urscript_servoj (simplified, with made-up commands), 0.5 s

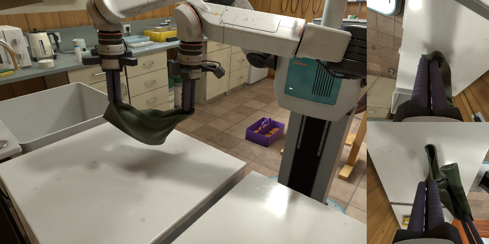R joints 138 6 -6 58 26 -90 59, 749 -350 216, 7 -2 -100, -67 -75 -3, 9. L joints 108 -7 93 61 -38 -118 52, 604 -192 187, 5 -4 -100, 83 55 2, 9. Torso joints 643. Camera 1100 282 488, -63 -63 -46, -70 72 -2
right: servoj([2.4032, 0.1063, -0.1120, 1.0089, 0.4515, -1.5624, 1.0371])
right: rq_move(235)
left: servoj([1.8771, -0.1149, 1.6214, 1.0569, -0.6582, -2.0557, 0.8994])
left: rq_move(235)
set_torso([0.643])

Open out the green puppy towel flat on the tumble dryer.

right: servoj([2.4114, 0.1523, -0.1390, 0.8809, 0.4346, -1.5901, 1.0066])
right: rq_move(245)
left: servoj([1.9118, -0.1698, 1.7724, 0.9696, -0.6919, -2.1377, 0.5698])
left: rq_move(245)
